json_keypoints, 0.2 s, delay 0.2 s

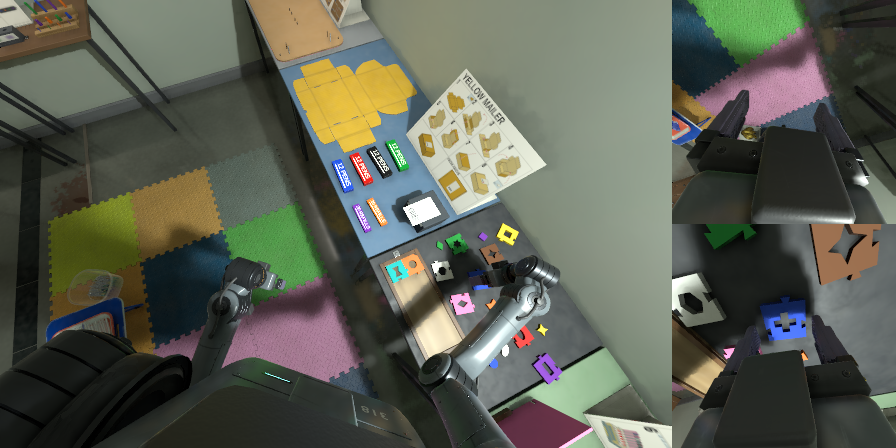R 419 -459 40, 0 0 -100, 45 -89 0, 75. L 200 250 59, 0 0 -100, 0 -100 0, 94. Base. Camera 210 15 833, 30 9 -95, 29 -96 0
{"right": {"points": [418.7, -459.4, 160.0, 397.1, -416.5, 40.1, 440.1, -501.7, 39.9]}, "left": {"points": [200.0, 249.8, 178.5, 200.1, 192.7, 58.5, 200.1, 306.7, 58.5]}, "base": [0.0, 0.0, 0.000]}

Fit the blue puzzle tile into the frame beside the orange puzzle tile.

{"right": {"points": [418.6, -460.4, 157.0, 398.8, -416.6, 37.1, 437.7, -503.7, 36.8]}, "left": {"points": [199.8, 250.2, 178.5, 199.8, 193.2, 58.5, 199.7, 307.2, 58.5]}}
